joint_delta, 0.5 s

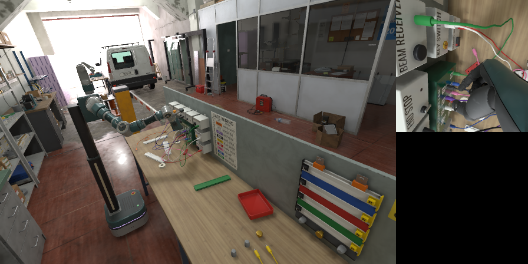R joints 39 54 -4 63 71 -85 102, 617 -489 1160, 61 70 -37, -1 -46 -89, 9, tips 15 30 124, 15 64 126, 7 44 74, -10 40 65, -21 39 59. Torso joints 886. Base. Camera 88 -1814 1763, 40 80 -44, 86 -49 -11

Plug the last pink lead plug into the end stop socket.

R227574543767341610682504t500498500i500503500r500500501l500500500
